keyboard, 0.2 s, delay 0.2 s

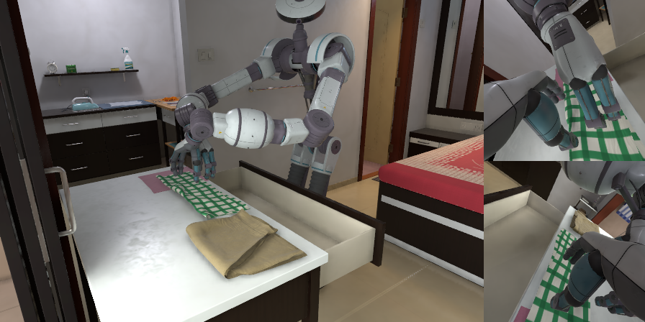R -169 455 1321, -2 100 -3, 49 -1 -87, 90, tips 21 3 153, 30 113 154, 5 113 154. L -229 442 1245, -7 100 -1, 72 4 -69, 90, tips 21 -3 153, 30 -113 155, 6 -113 154. Base. Camera 1394, -1 30 95, 100 3 0

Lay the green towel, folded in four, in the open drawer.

R> d2 f10 s3 x1 L> a5 f12 w1 e1
